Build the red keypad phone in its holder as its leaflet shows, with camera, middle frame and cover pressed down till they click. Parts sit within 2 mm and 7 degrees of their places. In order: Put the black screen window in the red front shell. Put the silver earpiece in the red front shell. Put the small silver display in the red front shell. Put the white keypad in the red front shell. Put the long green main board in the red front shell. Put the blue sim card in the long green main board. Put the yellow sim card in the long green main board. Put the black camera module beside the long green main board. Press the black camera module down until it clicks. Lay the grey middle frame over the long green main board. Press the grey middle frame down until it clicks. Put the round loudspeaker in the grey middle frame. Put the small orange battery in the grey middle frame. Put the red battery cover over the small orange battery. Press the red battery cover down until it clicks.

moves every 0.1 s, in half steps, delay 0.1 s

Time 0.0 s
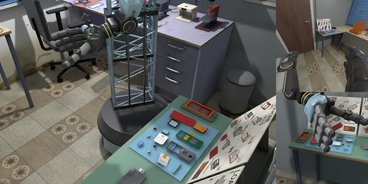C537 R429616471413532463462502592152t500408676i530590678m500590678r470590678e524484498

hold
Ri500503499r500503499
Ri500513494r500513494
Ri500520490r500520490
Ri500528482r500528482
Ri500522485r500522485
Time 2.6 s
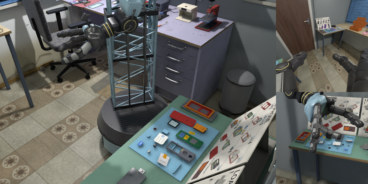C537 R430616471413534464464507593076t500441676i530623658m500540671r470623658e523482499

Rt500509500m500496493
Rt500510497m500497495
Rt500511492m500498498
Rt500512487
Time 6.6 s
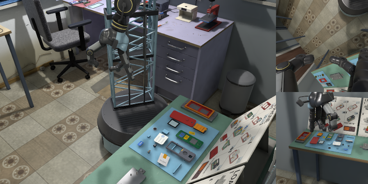C537 R467634471464592489593537506044t500465658i530621660m500532660r470621660e493459512

R525512501489530479500
R525512501491530479500
R525512501492530477500
R523512500492532477500
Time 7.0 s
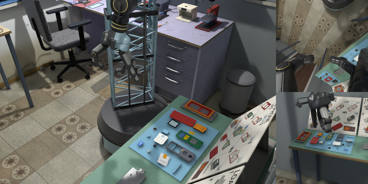C537 R474637471478597488596520479044t500465658i530621660m500532660r470621660e488459513

R522512500493532478500
R523512500493532478500
R523512500493532478500
R523512500495532479500
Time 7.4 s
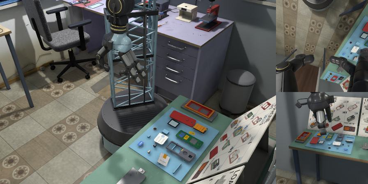C537 R479640471490599487590503456044t500465658i530621660m500532660r470621660e484460513

R525512501495532479500
R521514502496532477500
R525514501498530478500
R523512502498532478500
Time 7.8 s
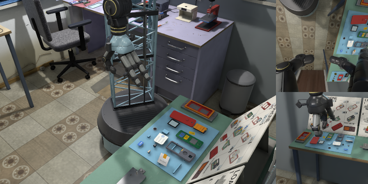C537 R484642471500599486578491438044t500465658i530621660m500532660r470621660e479462512

R523512500498532478500
R525512501498532478500
R523512500500532478500
R523512502500532478500
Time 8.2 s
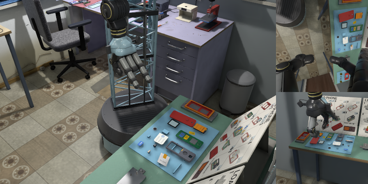C537 R489645471512598483559479422044t500465658i530621660m500532660r470621660e471465512

R523512502500532478500
R525512501500532478500
R523514500502532479500
R522512500502532477500
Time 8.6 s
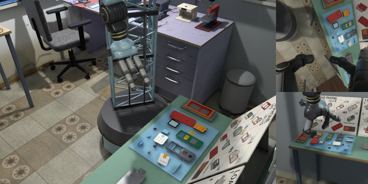C537 R495648471523595479532472409044t500465658i530621660m500532660r470621660e461471512

R522512500502532477500e452528501
R523512502502532477500e460528499
R525512501504532478500e460532499
R523514500504532478500e454534502
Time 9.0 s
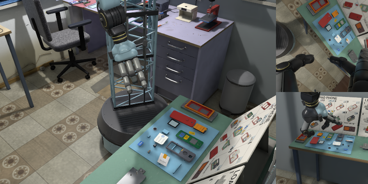C537 R499650471531592475509472405044t500465658i530621660m500532660r470621660e454475511

R523512500504532478500e452536503
R525512503504532478500e452538503
R525512501504532478500e456540502
R525514501505532476500e457542500
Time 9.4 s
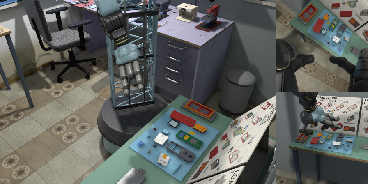C537 R504652471539587470481476405044t500465658i530621660m500532660r470621660e446482512

R523514500507532477500e456544502
R523512500507530477500
R523512502507530477500
R521510502506530479500
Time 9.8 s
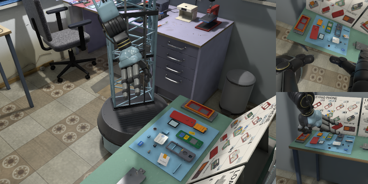C537 R510655471545582465457486411044t500465658i530621660m500532660r470621660e437491512

R521510502508528479500
R521510502507526481500
R513508501503520486500
R508504501501512492500
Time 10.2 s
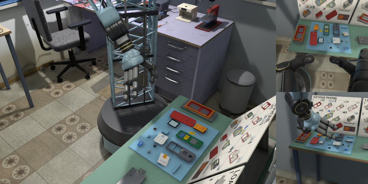C537 R514657472549578460438498421044t500465658i530621660m500532660r470621660e430500513

hold
R502500501501500498500
hold
hold
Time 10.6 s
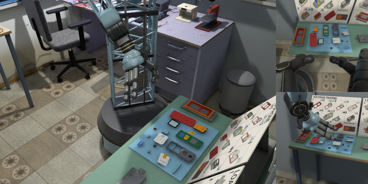C537 R515658472549577459436500423044t500465658i530621660m500532660r470621660e428503513

hold
hold
hold
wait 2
R505504498504506500500
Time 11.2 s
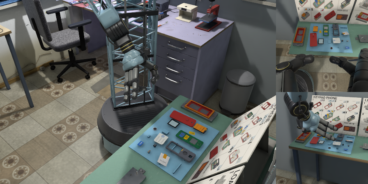C537 R515658472549577459436500423044t500465658i530621660m500532660r470621660e427503513

R510508495508514501500
R517512489514520501500
R522516487521526502500
R522518487523530500500
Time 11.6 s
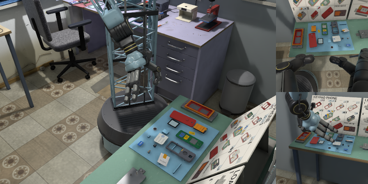C537 R517660470545580460428506431044t500465658i530621660m500532660r470621660e433501510

R524518488523530500500
R524518488523530500500
R525518486523530502500
R523518485523530502500
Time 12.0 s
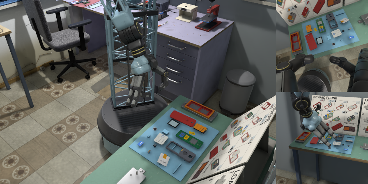C537 R522664467537586465415517451044t500465658i530621660m500532660r470621660e447500502

R523518485523530502500
R523518485523532500500
R525518486523532500500
R523520485523530502500
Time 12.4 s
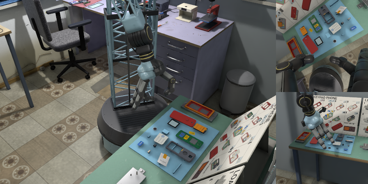C537 R526668464530591472406523475044t500465658i530621660m500532660r470621660e462498496

R524518483519530505500
R525518486517534507500
R527518487516534508500
R523520485515534510500
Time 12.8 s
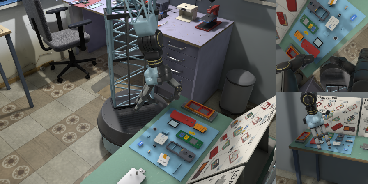C537 R531672462522595479403523502044t500465658i530621660m500532660r470621660e480497492

R523520485513534510500
R522518487513534510500
R520516488513532510500
R520516486512530509500
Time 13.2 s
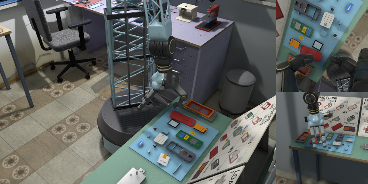C537 R536676459512598485405516528044t500465658i530621660m500532660r470621660e505496490

R520518488512530509500
R518518488512530509500e631520521
R518518488513532510500
R517522489513530510500
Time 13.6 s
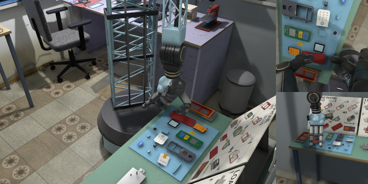C537 R540680456505600492414508550044t500465658i530621660m500532660r470621660e531499493

R517526489510526506500
R512532492507518505500
R507536494503508503500
R503532497
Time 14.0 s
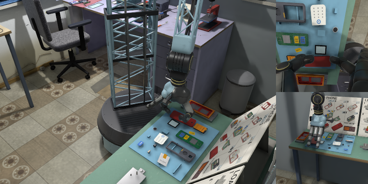C537 R543686454500600499423501564044t500465658i530621660m500532660r470621660e551508497

hold
R500504500
hold
hold
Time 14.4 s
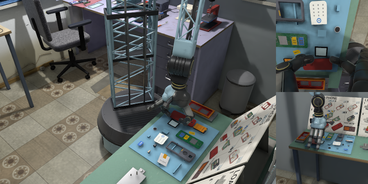C537 R544689454500600499423501564044t500465658i530621660m500532660r470621660e553512496

hold
hold
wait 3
R502510501
R504522501
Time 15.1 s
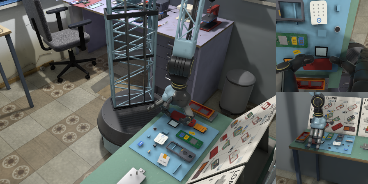C537 R544689454500600499423501564044t500465658i530621660m500532660r470621660e552512496

R504526501
R502520501
R502510501
hold
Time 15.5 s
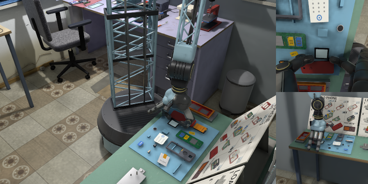C537 R544694454500600499423501564044t500465658i530621660m500532660r470621660e553517496

R500500500
Rt500503500i500503497m500498500r500503497
Rt500507500m500495500
hold
Ri500504496m500495500r500504496
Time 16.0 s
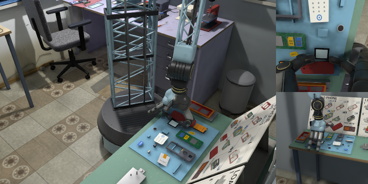C537 R544694454500600499423501564038t500469658i530620661m500530660r470620661e553517496

Rt500500499i500503497m500499499r500503497
Ri500502498m500499499r500502498
Rt500500499i500501499m500499499r500501499
Ri500501499m500499500r500501499
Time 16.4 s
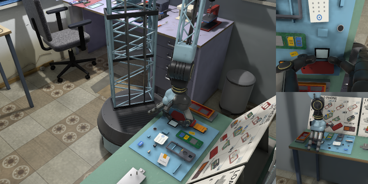C537 R544694454500600499423501564034t500470657i530618663m500528659r470618663e553517496

hold
hold
R500486500i500502498m500499500r500502498
R504470501t500501500
R510448506m500499500
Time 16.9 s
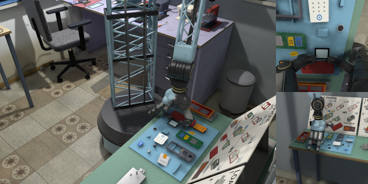C537 R544693454500600499423501564033t500470657i530617664m500527659r470616664e553516496

R521438512502500501500
R549444523510500497500
R577464539521500491500m500499500
R592484544528500487500t500501500
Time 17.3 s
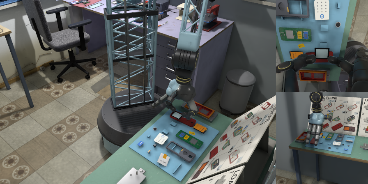C537 R550681457501600501423500564033t500471657i530615666m500527659r470614666e557506501

R596496546530500488500
R596502546528498487500m500499500
R590508544527498487500
R571520534521500489500
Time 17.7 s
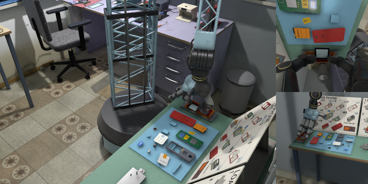C537 R570679467509598520423494563032t500471658i530614666m500527660r470614666e565508504

R548532525514500492500t500501500
R530536516
R518532509
R507520505
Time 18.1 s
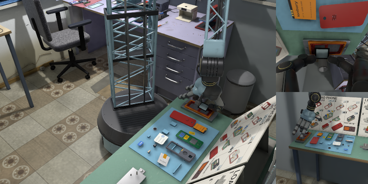C537 R581685473513594530422491562032t500471658i530614666m500527660r470614666e567516504

hold
hold
R500500500
hold
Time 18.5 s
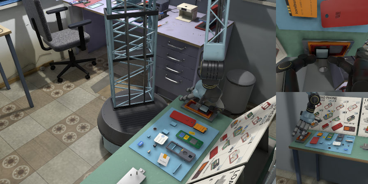C537 R582687474514594530422492562032t500471658i530614666m500527660r470614666e567518503

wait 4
R500502500501502498500
R503506499503504499500
R503508499503504499500
R502508501
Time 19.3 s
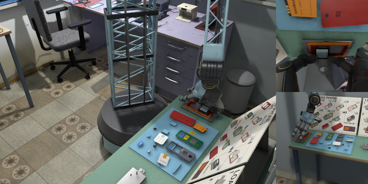C537 R583688473515594531423492563032t500471658i530614666m500527660r470614666e567519503

R499506502
R500506500
hold
R500502500
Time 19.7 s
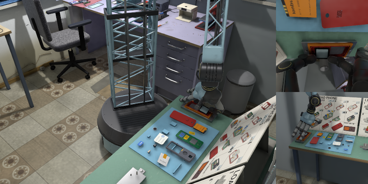C537 R583689473515594531423491564032t500471658i530614666m500527660r470614666e567521502

hold
hold
R501500498
hold
hold
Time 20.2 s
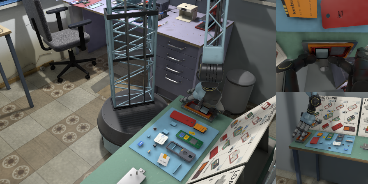C537 R583690473515594531423491564032t500471658i530614666m500527660r470614666e567521502

hold
R500500500496502499500
R500502500491502496500
R497504501487502495500
R497502501487500495500i500505496m500498500r500505496
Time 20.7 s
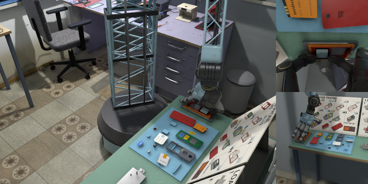C537 R583690473517595527424495565032t500471658i530614666m500527660r470614666e566520502

R496500500t500499500m500501500r500508493
R496500499t500495500i500505496m500504500
R496500499498500499500t500493501i500505496m500507500r500509492
R497500497t500493500i500505496
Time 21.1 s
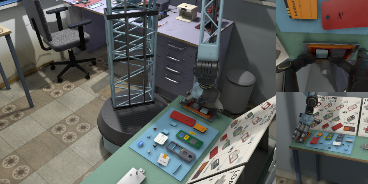C537 R582691473519596523424500565036t500469658i530617664m500528660r470617664e563518500

R497500497500500500500i500505496
Rt500498500i500505495m500502500r500503497
Ri500504496r500503497
Ri500504496
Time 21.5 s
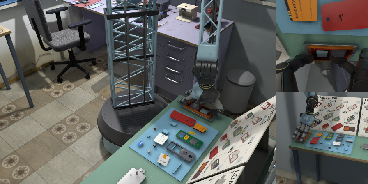C537 R582691472519596522424500565046t500464658i530621660m500533660r470620661e562518500

Rr500503497
hold
Rr500503497
Rr500507494
hold
R500496500
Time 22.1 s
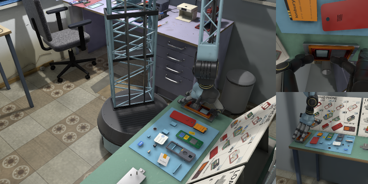C537 R582691472519596522424500565046t500464658i530621660m500534660r470619662e562518500

R500492500
R500488500
R500486500
R500490500
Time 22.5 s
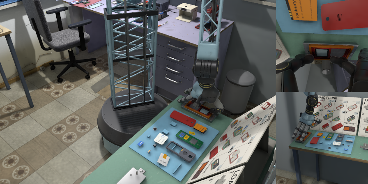C537 R582689472519596522424500565046t500464658i530621660m500534660r470624657e562516501

hold
hold
hold
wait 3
R498488499497498501500
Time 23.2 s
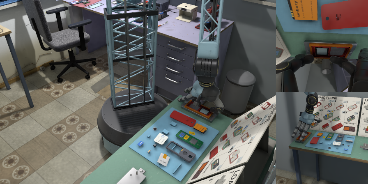C537 R582688472519596522424500565046t500464658i530621660m500534660r470624657e562515501

R498478499496498505500i500504496m500498500
R497474497488494508500t500504500m500495500
R496478499482490514500t500507500m500491500
R492478493475488520500t500510500i500504496m500489500
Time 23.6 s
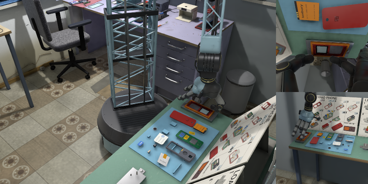C537 R581683471513598515421501561040t500467658i530620661m500530660r470624657e567509505

R490480492472484521500t500511500m500488500
R487484489478478517500t500511500m500495500
R484490487486472509500m500495500
R482494485494466504500t500497499i500504497m500498499r500499500
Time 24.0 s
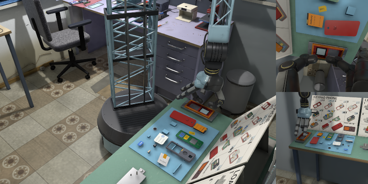C537 R579680470501600502414500551020t500477658i530620661m500520660r470624657e576505513

R484496485497462501500t500496499i500502498m500497499r500498502
R484498485499462502500t500499499i500505496m500498500r500501499
R482498485500462500500t500505500
R481498484500462500500t500502500i500500499m500499500r500502498
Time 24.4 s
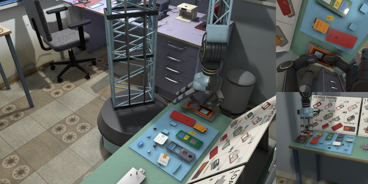C537 R576680466500600500403500526019t500476658i530623659m500518660r470622660e573504511

R479498483500462500500t500502500i500501499r500502498
R482500485500462500500
R481500482500462500500t500501500i500499501m500498500r500501499
R481500484501462498500i500501500m500500501r500503497
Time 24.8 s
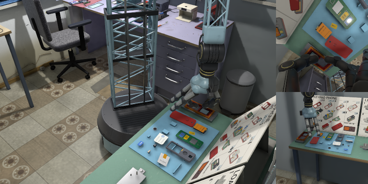C537 R572680463500600500400500498016t500478658i530625657m500517660r470621660e567504507

R481500484501462498500i500500501m500499500
R481500482500462500500t500502500i500501499m500501500r500505496
R481500482500462500500
R481500484500462500500
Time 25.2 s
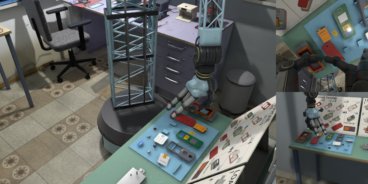C537 R568680459500600500405500469014t500479658i530624658m500516660r470623659e561504503

R479500483500462500500r500501499
R481500484501462498500i500503497
R483500483501462498500i500503497
R481498482500462500500
